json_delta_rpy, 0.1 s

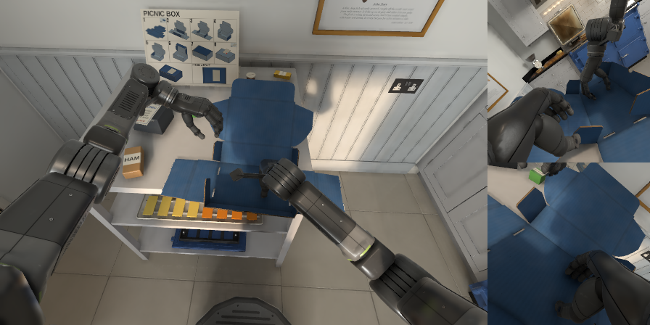R 461 -37 878, 2 8 -100, 100 0 2, 49, tips 15 15 124, 21 79 125, 4 79 125, -12 80 122, -28 82 109. L 564 132 988, -10 -34 -94, 5 94 -34, 34, tips 15 -22 124, 21 -71 125, 4 -71 126, -13 -72 122, -28 -74 109. Base. Head 3 51. Camera 66 4 1474, 63 3 -78, 5 -100 0

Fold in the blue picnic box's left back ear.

{"right": {"grip": 0.58}}
